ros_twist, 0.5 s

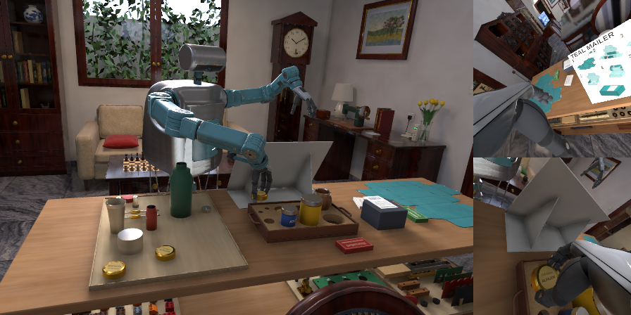R 581 -246 938, -1 0 -100, -1 100 0, 52, tips 16 12 124, 24 79 125, 6 79 125. L 469 360 1152, 0 0 -100, -99 17 0, 96, tips 15 12 123, 23 -106 124, 6 -106 125. Base. Camera 1103 -1250 1391, -51 81 -28, 84 55 6

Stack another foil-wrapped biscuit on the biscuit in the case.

right_twist: {linear: {x: 0.100, y: 0.135, z: -0.047}, angular: {x: 0.00, y: 0.01, z: -0.95}}
right_gripper: {position: 0.037}
right_thumb: {thumb_x: 0.000, thumb_y: 0.000, thumb_z: 0.000}
right_index: {index_x: 0.000, index_y: 0.000, index_z: 0.000}
right_middle: {middle_x: 0.000, middle_y: 0.000, middle_z: 0.000}
left_twist: {linear: {x: 0.000, y: 0.000, z: 0.000}, angular: {x: 0.00, y: 0.00, z: 0.00}}
left_gripper: {position: 0.096}
left_thumb: {thumb_x: 0.000, thumb_y: 0.000, thumb_z: 0.000}
left_index: {index_x: 0.000, index_y: 0.000, index_z: 0.000}
left_middle: {middle_x: 0.000, middle_y: 0.000, middle_z: 0.000}
cmd_vel: {linear: {x: 0.000, y: 0.000}, angular: {z: 0.000}}
